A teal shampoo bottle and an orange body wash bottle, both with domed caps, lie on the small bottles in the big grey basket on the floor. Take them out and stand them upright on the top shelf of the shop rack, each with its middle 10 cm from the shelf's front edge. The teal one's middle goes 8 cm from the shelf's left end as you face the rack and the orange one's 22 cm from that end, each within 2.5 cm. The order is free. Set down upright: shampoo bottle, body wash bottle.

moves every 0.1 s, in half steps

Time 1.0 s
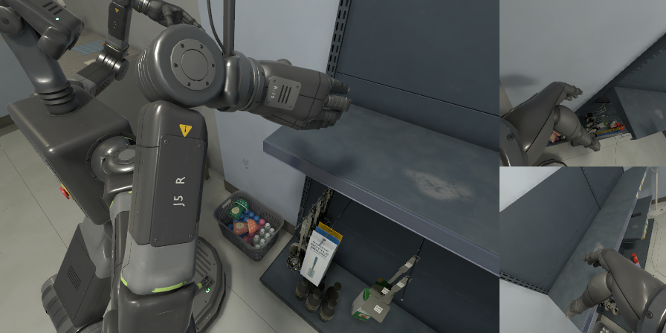C544 R522544342530539587591516461096t515488623i521606624m504606625r487607622l472604602e468583263 L450558467558551436438477425096t515512623i521394624m504394625r487393622l472396602e362592494

R500498503 L500500503
R497502511497494500500
R495510524492488500500
R493518537487480498500
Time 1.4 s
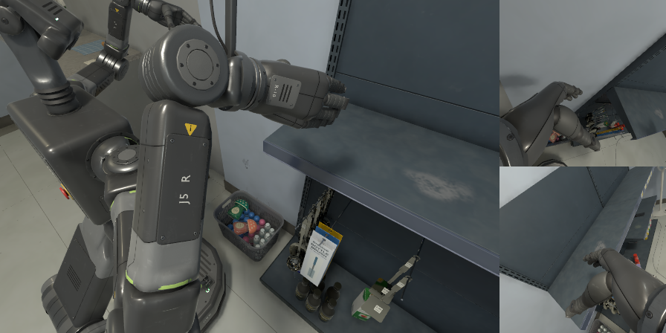C544 R521545344527541587592515465096t515488623i521606624m504606625r487607622l472604602e469583264 L450558467558551436438477425096t515512623i521394624m504394625r487393622l472396602e362592494

R492524546483474497500
R487528553480468497500
R486530558479466498500
R486530558479466498500
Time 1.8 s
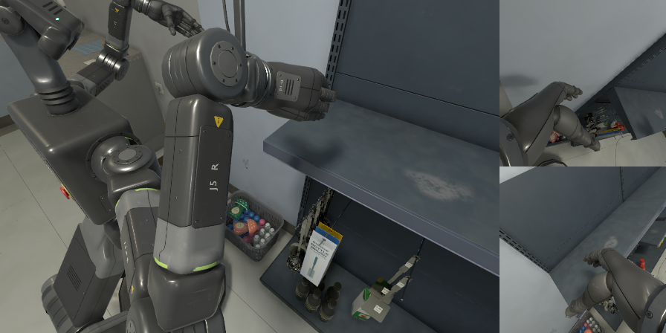C544 R518552355507554584599509486096t515488623i521606624m504606625r487607622l472604602e475583266 L450558467558551436438477425096t515512623i521394624m504394625r487393622l472396602e362592494

R484530559479464498500
R483530558480464499500
R481532559480464499500
R480530560480466497500
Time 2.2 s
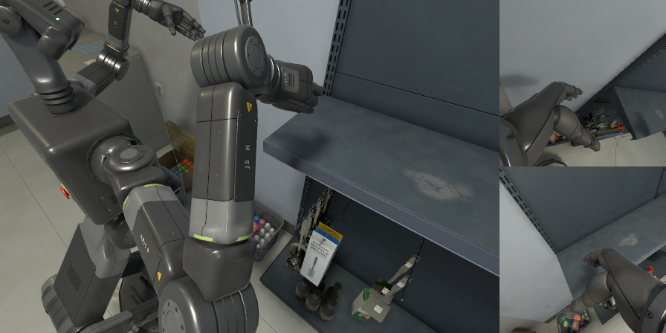C544 R514560366487565575599508510096t515488623i521606624m504606625r487607622l472604602e484583272 L450558467558551436438477425096t515512623i521394624m504394625r487393622l472396602e362592494

R478530562480464497500
R477530557482464498500
R476532559482464498500
R473532559483464497500
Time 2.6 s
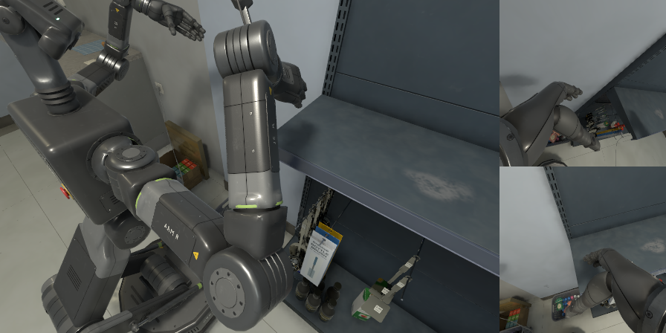C544 R509567377471575560594509534096t515488623i521606624m504606625r487607622l472604602e497584283 L450558467558551436438477425096t515512623i521394624m504394625r487393622l472396602e362592494

R470532559483464497500
R466532557485464495500
R464532556485464495500
R460532554486462497500e539512568 L496498501
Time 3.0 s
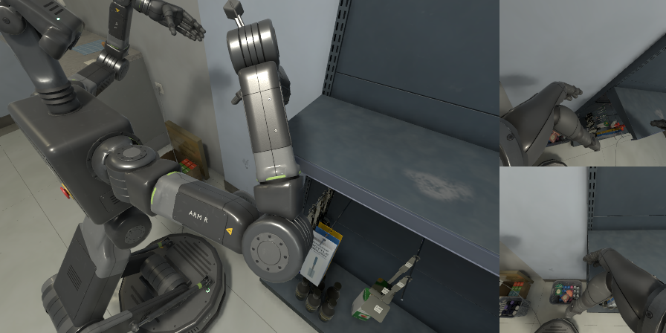C544 R502574388460582542582511556096t515488623i521606624m504606625r487607622l472604602e508588298 L450558467558551436438477425096t515512623i521394624m504394625r487393622l472396602e362592494

R459534553489462497500
R453536552490462495500
R448538549490460495500
R445540546495460494500
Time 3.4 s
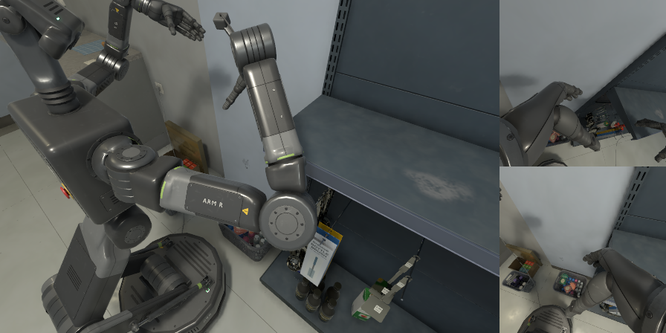C544 R492582398453585523564514576096t515488623i521606624m504606625r487607622l472604602e514591311 L450558468558551436438477425096t515512623i521394624m504394625r487393622l472396602e362592494

R442542544497460494500
R439546538500462494500
R435550533503460494500
R436556528506462495500
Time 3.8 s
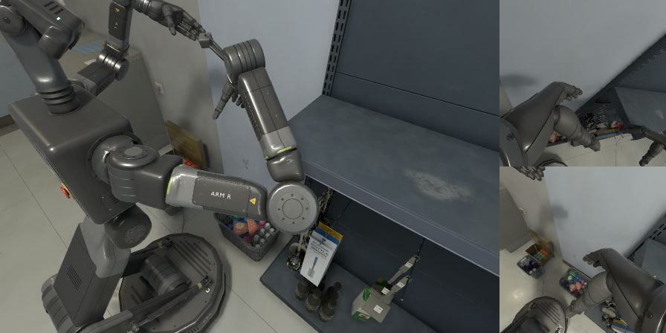C544 R480593406452587510540512591096t515488623i521606624m504606625r487607622l472604602e517596321 L450558468558551436438477425096t515512623i521394624m504394625r487393622l472396602e362592494

R437562524510462493500
R439572519512462492500
R442580517514462492500
R444586514516464493500
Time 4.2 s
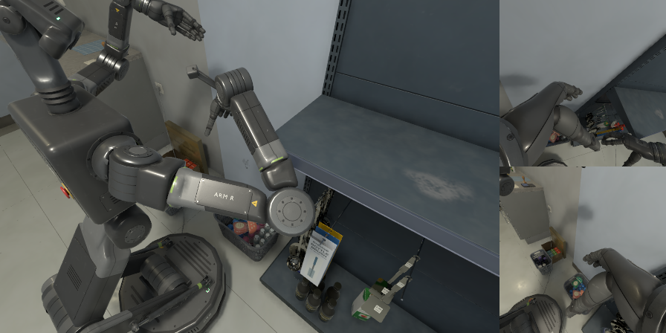C544 R468608410455589505515502599096t515488623i521606624m504606625r487607622l472604602e516605323 L450558468558551436438477425096t515512623i521394624m504394625r487393622l472396602e362592494

R449594510519466493500
R452602507520468492500
R459606506521472491500
R466610505523474489500
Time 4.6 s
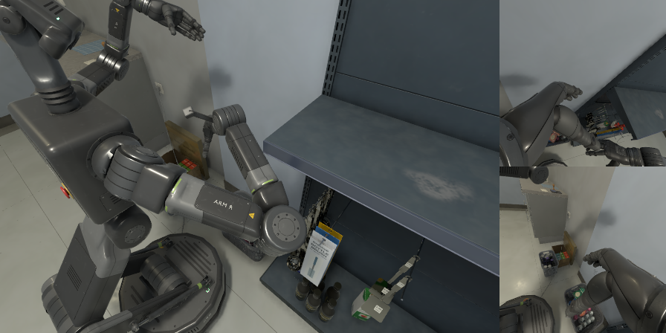C544 R459630412459591508492488599096t515488623i521606624m504606625r487607622l472604602e512617318 L450558468558551436438477425096t515512623i521394624m504394625r487393622l472396602e362592494

R473610506522476488500
R479614509520478489500
R484614512520480489500
R490614512519482488500
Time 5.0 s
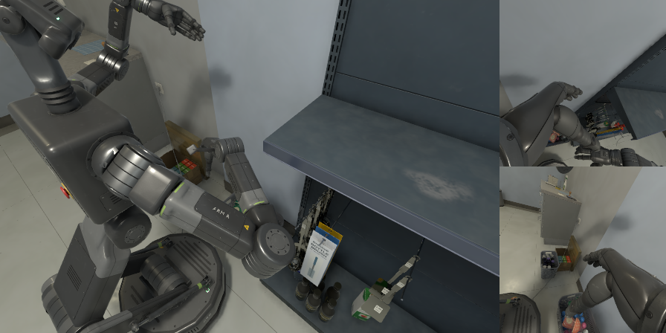C544 R455651414464592514477476594096t515488623i521606624m504606625r487607622l472604602e506627313 L450558468558551436438477425096t515512623i521394624m504394625r487393622l472396602e362592494

R494612517517484486500
R498612521513488485500
R503612527510492485500
R508610531508496485500
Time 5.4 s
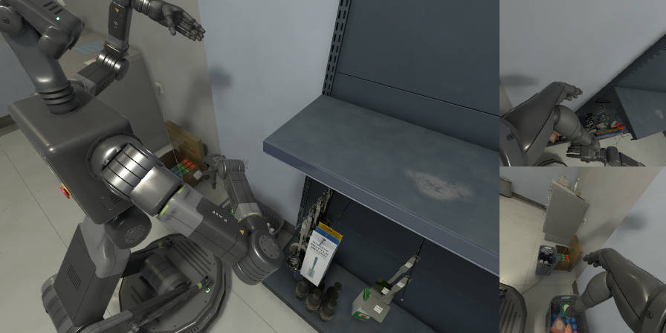C544 R456677419472594521465470589096t515488623i521606624m504606625r487607622l472604602e500636313 L450558468558551436438477425096t515512623i521394624m504394625r487393622l472396602e362592494

R510608537505498482500
R513606540501500480500
R516602546498502480500
R520600550495506480500
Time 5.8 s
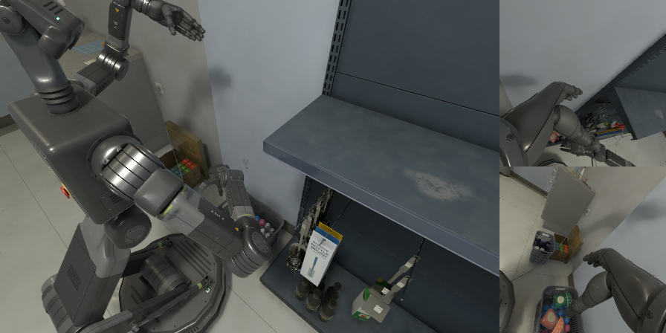C544 R459700428485597521462475589096t515488623i521606624m504606625r487607622l472604602e494646321 L450558468558551436438477425096t515512623i521394624m504394625r487393622l472396602e362592494

R521598554492510480500
R522596556491512479500
R524592560488512478500
R526590563487514477500
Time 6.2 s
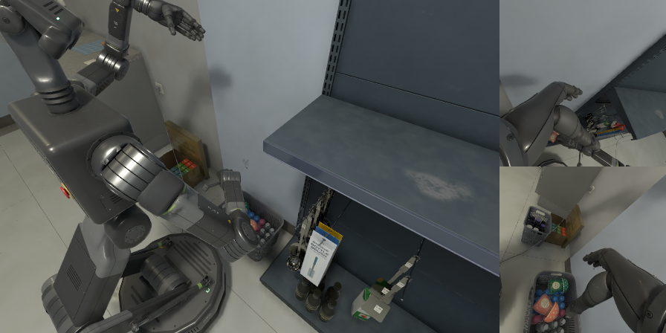C544 R464718438498599515465486593096t515488623i521606624m504606625r487607622l472604602e486655335 L450558468558551436438477425096t515512623i521394624m504394625r487393622l472396602e362592494

R526582563485516478500
R525576559484516480500
R525568556485514481500
R523558550486514483500
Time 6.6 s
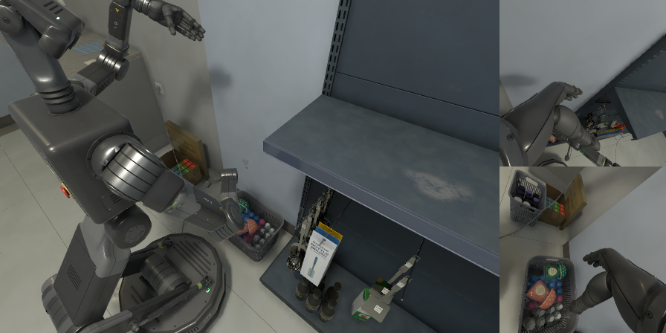C544 R470736451514599501475503597096t515488623i521606624m504606625r487607622l472604602e476660353 L450558468558551436438477425096t515512623i521394624m504394625r487393622l472396602e362592494

R520548544488512484500
R512532530492508488500
R507512513
R503500503500502497500
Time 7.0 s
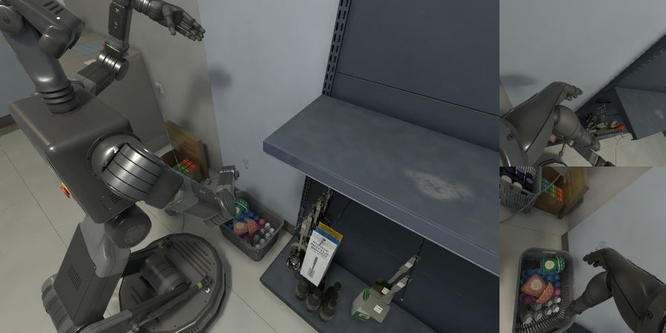C544 R472742457520598495480509597096t515488623i521606624m504606625r487607622l472604602e470660365 L449558468558551436438477425096t515512623i521394624m504394625r487393622l472396602e362592494

hold
R500498497
hold
R500502497 L500502497
R499510499e501512501 L501510499e497508503
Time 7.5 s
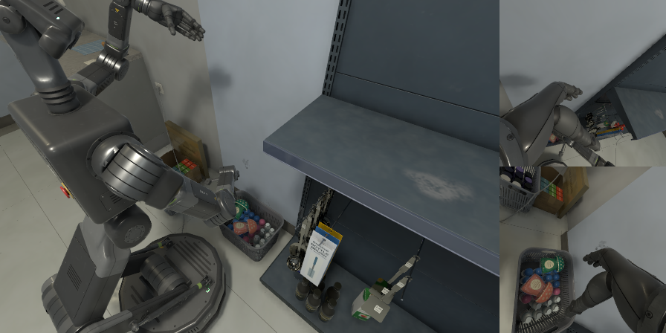C544 R473742457521598495480509598096t515488623i521606624m504606625r487607622l472604602e470660365 L449559468558551436438477425096t515512623i521394624m504394625r487393622l472396602e362593494

R499520499e501528499 L501520499e497518506
R500532497499500501500e502542496 L501532499e497528508
R500540497e499550496 L501538499e498536510
R500548497e497554497 L501548499499500501500e500546511
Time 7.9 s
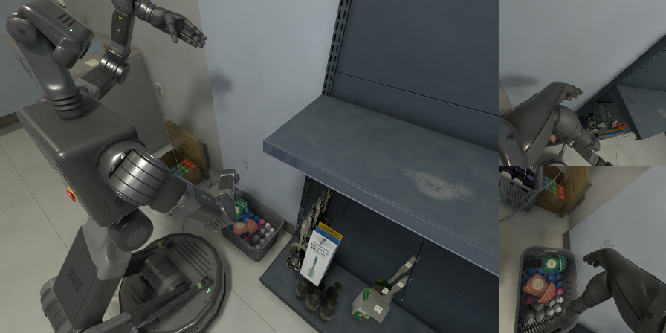C544 R472749456520598494480510598096t515488623i521606624m504606625r487607622l472604602e470668365 L450565468558551436438477425096t515512623i521394624m504394625r487393622l472396602e361598496

R497556497e497556500 L501556499e500552511
R499550499e500556497 L500550497e501548513
R499546499e502556496 L500546497e504546513
R500540497500500500500e506556495 L502540496e507544513
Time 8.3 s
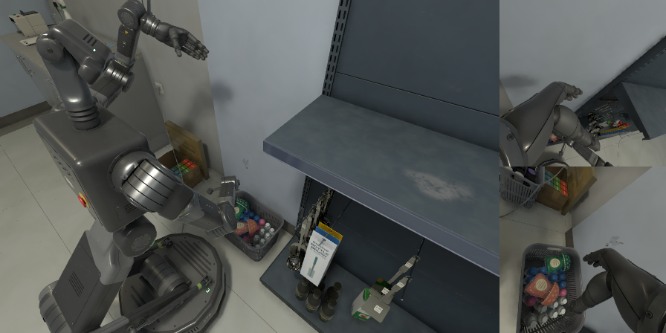C544 R472760456520598494480510598096t515488623i521606624m504606625r487607622l472604602e469679364 L450576469558551436438476425096t515512623i521394624m504394625r487393622l472396602e361608498

R500542497e506556495 L503540497e508544514
R500542497e504558496 L501542499e508546514
R499546499e503558497 L501546499e508548514
R499544499e504558496 L500544497499500501500e509546516
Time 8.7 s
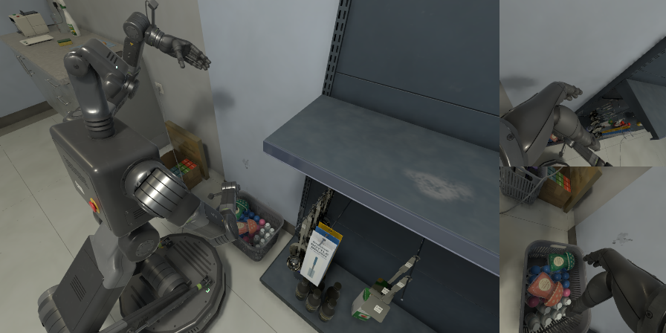C544 R472770456520598494480510597096t515488623i521606624m504606625r487607622l472604602e470691363 L451586469558551436438476425096t515512623i521394624m504394625r487393622l472396602e363618501

R499542499e504558496 L500542497e511546514
R500540497e504556496 L500540497e512544516
R500538497e504556496 L500538497e512544516
R500540500e506558497 L500540497e512544516
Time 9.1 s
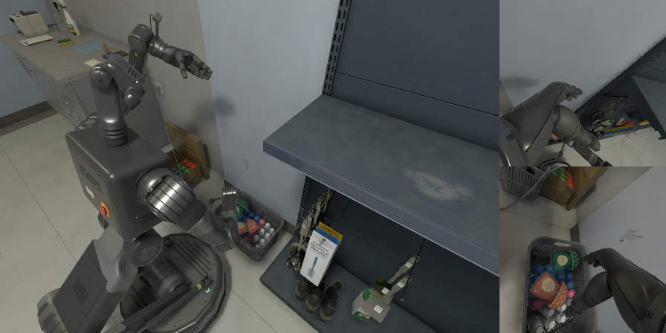C544 R472778456520598494480510598096t515488623i521606624m504606625r487607622l472604602e471703362 L451595469557550435438475425096t515512623i521394624m504394625r487393622l472396602e365627504

R500542500500500500500e506560497 L500542497e514546517
R499542499e506562497 L500542497e514546517
R501540499e504562496 L500538497e516546517
R501540499e504562496 L499538496e516546517
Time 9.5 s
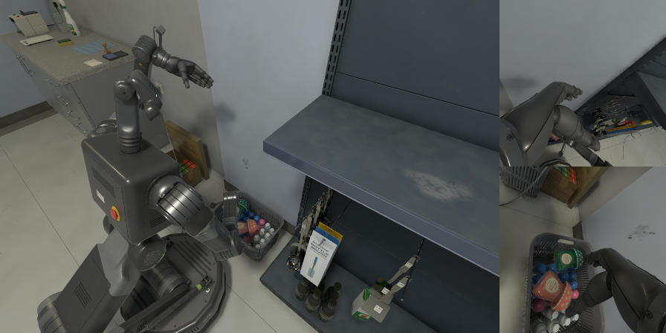C544 R472788455520598494480510597096t515488623i521606624m504606625r487607622l472604602e472715361 L451604469557550436439475425096t515512623i521394624m504394625r487393622l472396602e368636508

R500538500e506562497 L500538494e518544519
R500538500e506564497 L499540496e518544519
R503540500e503566497 L499540496e521546519
R504534502e503564497 L497534494501500499500e521542519
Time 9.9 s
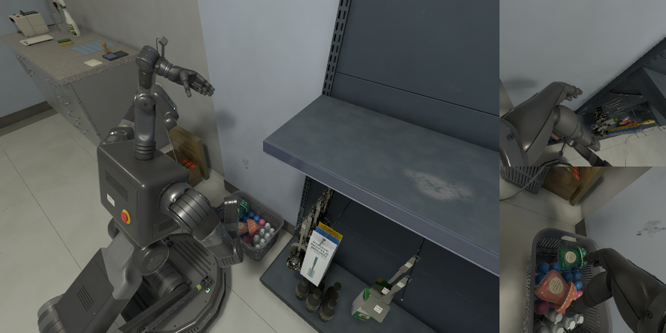C544 R472796456520598494480510598096t515488623i521606624m504606625r487607622l472604602e473729360 L451613469557550436438475425096t515512623i521394624m504394625r487393622l472396602e372645512

R503526503501500499500e504564496 L497526491e525534518
R503514503e506552497 L496514490501500499500e521524513
R503504503501500499500e501528499 L496502493
R503496503 L495496491501502499500
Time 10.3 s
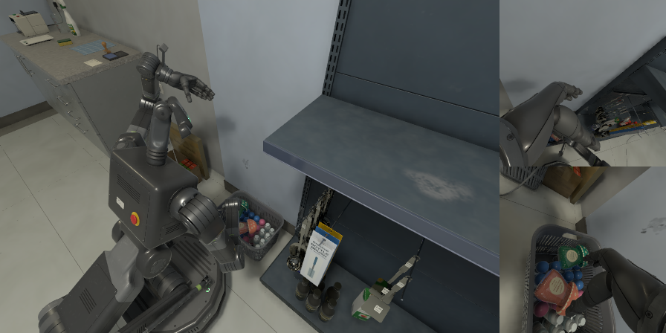C544 R473800457521598495480510598096t515488623i521606624m504606625r487607622l472604602e474739359 L450616468558551436439476425096t515512623i521394624m504394625r487393622l472396602e376649514

hold
R497502497 L501502499
hold
hold
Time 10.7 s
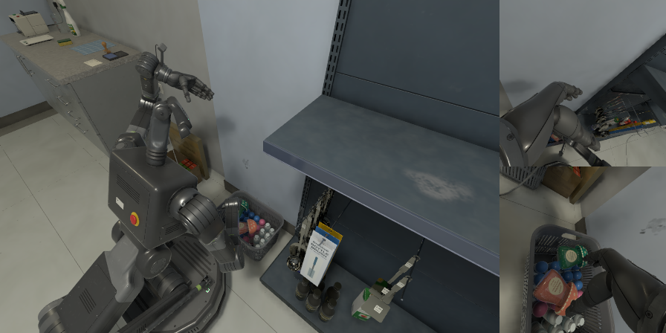C544 R473800457521598495480510598096t515488623i521606624m504606625r487607622l472604602e474739359 L449616468558551436438477425096t515512623i521394624m504394625r487393622l472396602e376649514

R499524493499500499500 L500500497
R500550489499500496500
R503572486497500494500
R509578486497500494500
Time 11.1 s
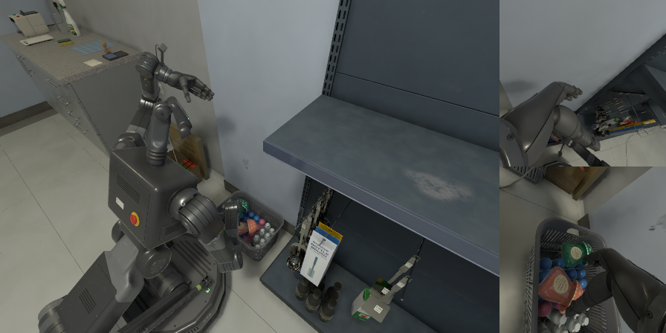C544 R473808455523597493481511597096t515488623i521606624m504606625r487607622l472604602e472739360 L449616468558551436438476425096t515512623i521394624m504394625r487393622l472396602e376649514

R513578488
R516574491
R519566493
R517556495
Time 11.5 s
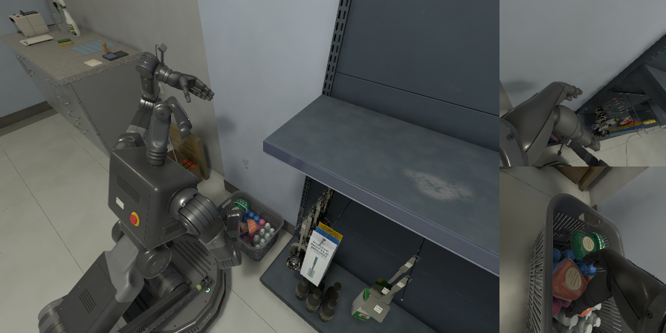C544 R476824453525597492481513597096t515488623i521606624m504606625r487607622l472604602e471739364 L449616468558551436438476425096t515512623i521394624m504394625r487393622l472396602e376649514

R513548496
R510542496
R509534497
R506526497
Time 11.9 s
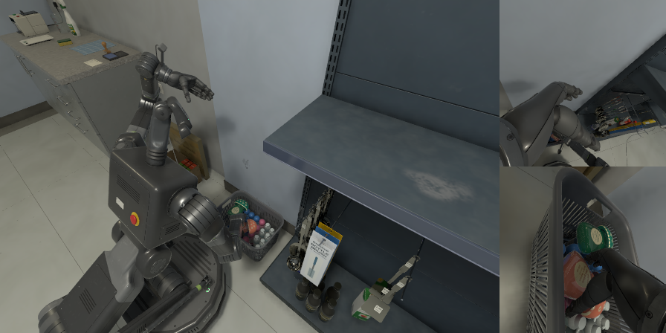C544 R479833453525597492481513597096t515488623i521606624m504606625r487607622l472604602e471739369 L449616468558551436438476425096t515512623i521394624m504394625r487393622l472396602e376649514

R503512497
R503504497
hold
hold
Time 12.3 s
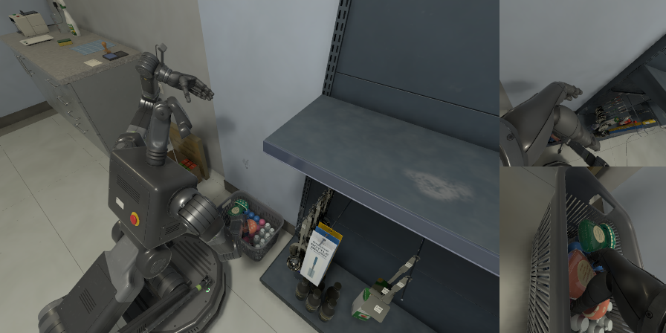C544 R479835453525597493481512597096t515488623i521607624m504606625r487607622l472604602e471738371 L449616468558550436438476425096t515512623i521394624m504394625r487393622l472396602e376650514

hold
hold
R499498496i500498501
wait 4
Rt500505501i500497501m500494500r500494500l500496502
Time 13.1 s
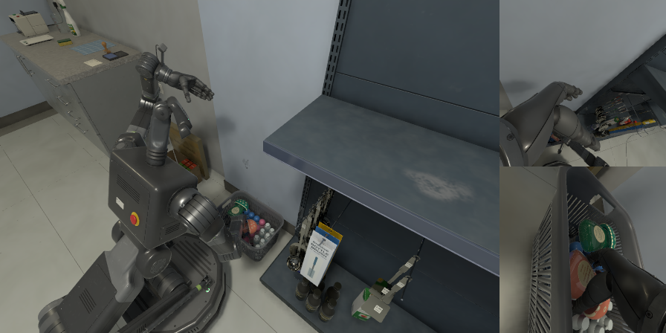C544 R479835452525597493481512597096t515488623i521605624m504606625r487607622l472604602e471739370 L449616468558550436438476425096t515512623i521394624m504394625r487393622l472396602e376650514

Rt500510501m500489500r500489500l500492504
Rt500512501i500498501m500488500r500488500l500492504
Rt500513500m500488500r500488500
Rt500506501i500494502m500501500r500498500
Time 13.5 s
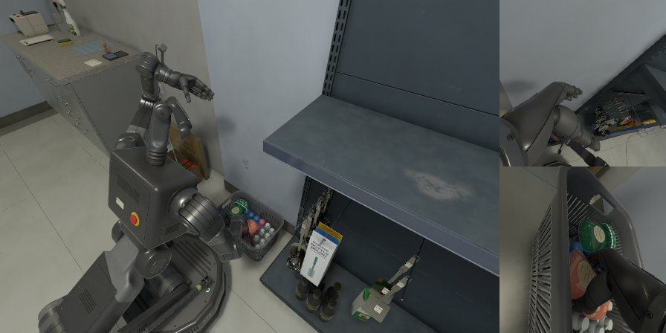C544 R479835452525597493481512597086t515499624i521605624m504594625r488594622l472596606e471739370 L449616468558550436438476425096t515512623i521394624m504394625r487393622l472396602e376650514

Rt500519502i500484504m500499500
Rt501535499i499476504m500495500
Rt502541497i499476504m500491500
R501488499t503540495i499474503m500490500
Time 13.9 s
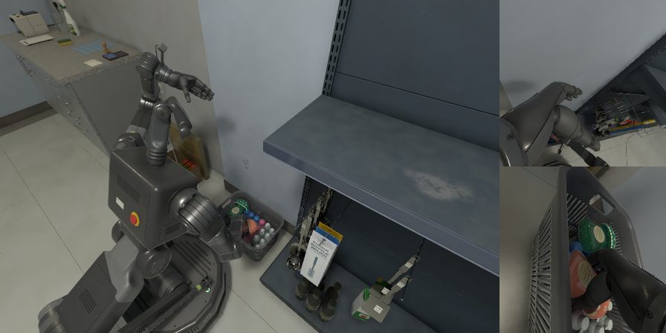C544 R479835452525597493481512597078t515503625i520601626m504593625r487595622l472596607e471739370 L449616468558550436438476425096t515512623i521394624m504394625r487393622l472396602e376650514

R503472500i500474501m500490499r500497500l500498501
R503450503
R503432506m500489499
R503416506
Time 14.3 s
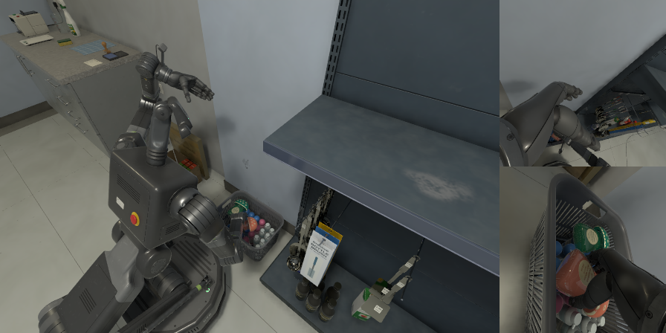C544 R480827452525597493481512597074t516505625i521596625m504593625r488592622l472595607e473739365 L449616468558550436438476425096t515512623i521394624m504394625r487393622l472396602e376650514

R504404504t502537495i500479502l500498501
R504400504
R504402502
R504406504
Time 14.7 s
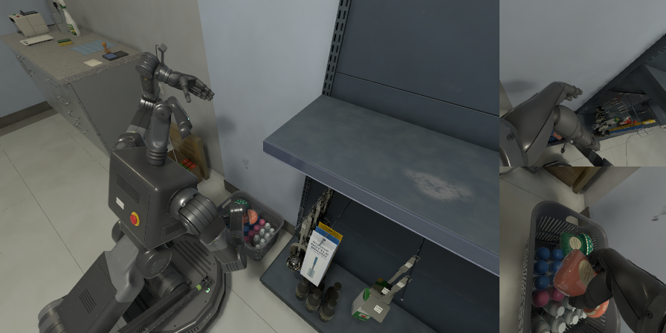C544 R481808453525597493481512597075t516505625i521597625m504593625r488592622l472595607e477738358 L449616468558550436438476425096t515512623i521394624m504394625r487393622l472396602e376650514

R503414503
R503434503
R501466501
R500490500
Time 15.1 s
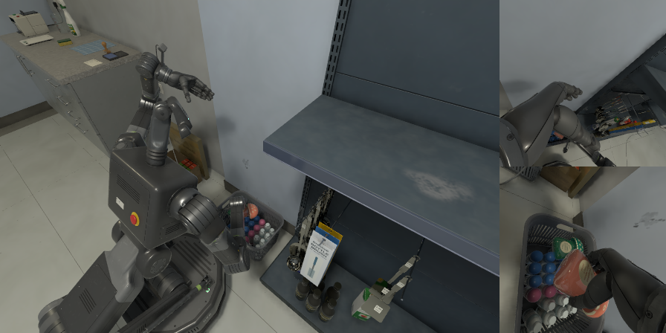C544 R481795454525597493481512597075t516505625i521597625m504593625r488592622l472595607e479737357 L449616468558550436438476425096t515512623i521394624m504394625r487393622l472396602e376650514

hold
L500498497
hold
R500496500t501537495l500498501 L500496497
R501486501e503490503 L497488494501500499500e494492497
R503472503501500499500e500474503 L496474493e487478493
